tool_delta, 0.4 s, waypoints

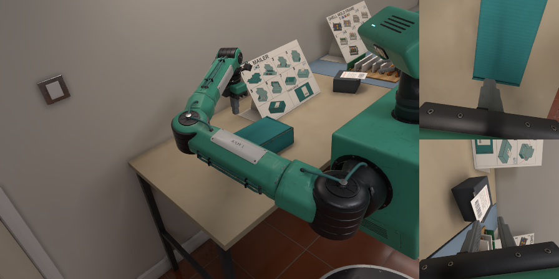R 708 627 1427, -66 33 67, -28 -94 18, 30. L 7 560 1071, -2 100 2, 55 3 -84, 0. Base. Camera 1543, -9 53 84, 99 17 0

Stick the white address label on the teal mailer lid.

R496467551500501499500 L500499500 B500500500
